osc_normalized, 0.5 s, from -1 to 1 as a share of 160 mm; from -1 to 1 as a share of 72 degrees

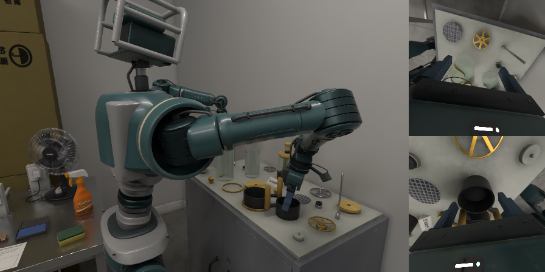R 462 -162 69, -12 18 -98, -84 -55 0, 92. L 487 307 167, 0 0 -100, 100 0 0, 107. Base. Camera -146 -695 487, 46 86 -23, 88 -48 -2

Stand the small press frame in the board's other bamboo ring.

[-0.002, 0.004, -0.051, 0.000, 0.000, 0.000, -0.67, 0.000, 0.000, 0.000, 0.000, 0.000, 0.000, -0.95, 0.000, 0.000, 0.000]
